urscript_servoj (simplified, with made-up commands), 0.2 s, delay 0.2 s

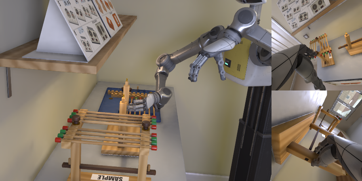R joints 40 45 -83 97 -59 -51 41, 648 -113 139, 96 -25 -14, 26 96 7, 24, tips 15 30 137, 25 70 138, 7 71 139, -11 46 60. L joints 23 86 7 130 79 -89 46, 517 431 461, 0 0 -100, -100 0 0, 104, tips 9 10 133, 25 -112 135, 6 -113 135, -11 -113 131. Torso joints 891. Base. Camera 1094 1421 755, -28 -91 -31, -96 28 6
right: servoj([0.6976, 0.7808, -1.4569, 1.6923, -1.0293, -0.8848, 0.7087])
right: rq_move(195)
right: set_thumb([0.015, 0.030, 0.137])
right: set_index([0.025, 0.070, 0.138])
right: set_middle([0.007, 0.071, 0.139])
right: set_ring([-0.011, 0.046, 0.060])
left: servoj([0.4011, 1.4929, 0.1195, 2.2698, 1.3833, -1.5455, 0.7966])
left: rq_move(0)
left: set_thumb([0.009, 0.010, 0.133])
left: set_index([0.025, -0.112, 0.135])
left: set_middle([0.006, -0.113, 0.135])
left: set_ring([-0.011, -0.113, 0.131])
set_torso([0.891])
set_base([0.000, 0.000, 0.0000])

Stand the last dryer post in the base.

right: servoj([0.7112, 0.7941, -1.4752, 1.7031, -1.0124, -0.8829, 0.7224])
right: rq_move(231)
right: set_thumb([0.024, 0.089, 0.107])
right: set_index([0.021, 0.037, 0.124])
right: set_middle([0.005, 0.040, 0.123])
left: servoj([0.4090, 1.4941, 0.1133, 2.2683, 1.3848, -1.5465, 0.7978])
set_base([0.000, 0.000, -0.0003])
